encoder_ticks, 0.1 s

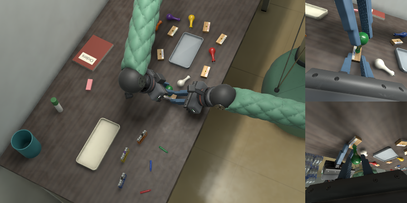R joints -36 121 13 89 143 -91 -139, 646 -606 856, -45 39 -81, -64 -77 -1, 27. L joints 85 -12 -95 77 -92 28 -2, 642 -580 799, -1 -84 -55, -100 0 0, 24. Torso joints 463. Camera 1245 -333 2022, -40 -23 -88, -37 93 -8
1643,3427,2193,3066,3677,1007,470,27,3015,1916,972,2926,997,2369,2022,24,463

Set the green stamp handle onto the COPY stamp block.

1641,3426,2193,3067,3676,1009,470,26,3016,1916,971,2926,995,2369,2024,1,463
